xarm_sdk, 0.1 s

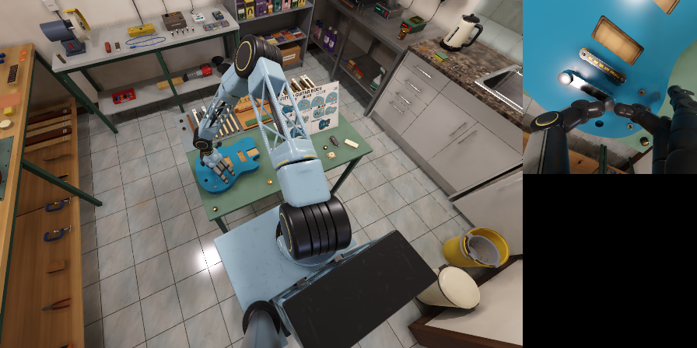R 666 116 81, -3 -1 -100, -87 -48 3, 13, tips 0 -20 158, 30 103 172, 0 17 160, -30 104 172. Camera -2 172 1117, 43 -23 -87, -48 -88 0
arm.set_servo_cartesian([666.3, 115.5, 81.4, 178.2, 0.1, -61.1])
arm.set_gripper_position(73)
arm.move_thumb(0.0, -19.8, 158.4)
arm.move_index(30.3, 103.5, 172.1)
arm.move_middle(0.0, 16.6, 160.2)
arm.move_ring(-30.3, 103.6, 171.9)

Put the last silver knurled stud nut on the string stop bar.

arm.set_servo_cartesian([665.9, 115.9, 80.3, 178.1, 0.1, -74.8])
arm.set_gripper_position(0)
arm.move_thumb(0.0, -16.8, 156.9)
arm.move_index(30.3, 102.9, 172.5)
arm.move_middle(0.0, 11.7, 157.9)
arm.move_ring(-30.3, 103.0, 172.2)
